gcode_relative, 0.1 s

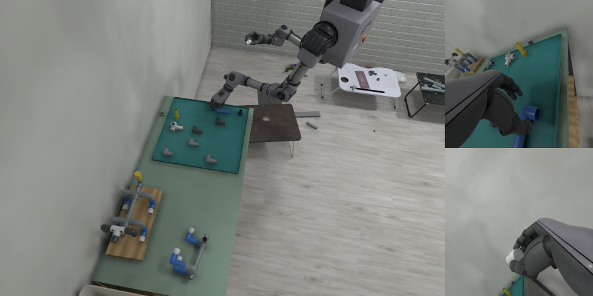R 532 -16 291, 3 100 3, 99 -4 14, 20, tips 15 27 124, 22 63 125, 5 63 125, -12 43 55, -28 40 50. L 467 370 56, 0 0 -100, -31 -95 0, 53, tips 15 -13 124, 23 -80 126, 5 -80 126, -11 -40 66, -27 -38 59. Base. Camera -334 1373 1428, 34 -46 -82, -77 -63 3

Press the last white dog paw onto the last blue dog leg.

T1 G91 G1 X0.0 Y0.0 Z0.0 A0.0 B0.0 C0.0 S5.5
T2 G91 G1 X-0.3 Y0.0 Z-9.6 A0.0 B0.0 C0.0 S44.2
T2 M100 (thumb) 0.0 -1.1 0.0
T2 M100 (index) -0.1 1.0 0.0
T2 M100 (middle) 0.0 1.0 0.0
